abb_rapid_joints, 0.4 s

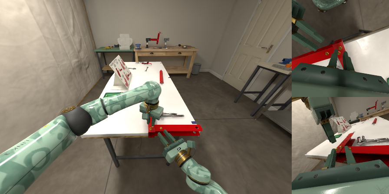R joints 5 29 -35 120 -33 -18 -112, 482 -88 84, 87 49 -2, 49 -87 -10, 28. L joints 86 2 -77 70 113 -119 73, 533 -27 109, 0 -1 -100, 54 84 -1, 17. Torso joints 280. Base. Head 0 35. Camera 178 0 532, 82 0 -57, 0 -100 0
T_ROB_R: MoveAbsJ [5.1,29.1,-34.8,119.7,-33.0,-18.3,-112.1], vmax, fine, tool0;
T_ROB_R: g_MoveTo 28.4;
T_ROB_L: MoveAbsJ [86.3,1.9,-76.7,69.6,113.2,-119.0,72.7], vmax, fine, tool0;
T_ROB_L: g_MoveTo 17.4;
Set_torso [279.6];
Set_base [0.0,0.0,0.0];
Set_head [0.1,35.1];

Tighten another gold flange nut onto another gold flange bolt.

T_ROB_R: MoveAbsJ [14.4,28.9,-37.1,110.2,-34.6,-15.2,-113.1], vmax, fine, tool0;
T_ROB_R: g_MoveTo 28.9;
T_ROB_L: MoveAbsJ [86.3,1.9,-76.7,69.7,113.2,-119.1,72.8], vmax, fine, tool0;
Set_base [-0.1,0.0,0.0];
